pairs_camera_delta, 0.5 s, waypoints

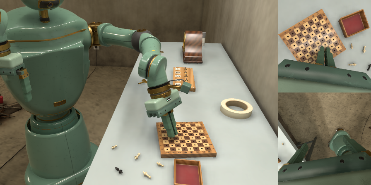R -371 7 680, 0 89 46, -97 -10 20, 110. L 101 122 726, 30 94 18, -69 34 -64, 5. Camera 1283, -1 -89 -46

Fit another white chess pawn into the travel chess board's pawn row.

R: position x=+0 y=+0 z=+0 | L: position x=+0 y=+3 z=+1 rotation rx=+0.1 ry=+0.0 rz=+0.1 grip=-5
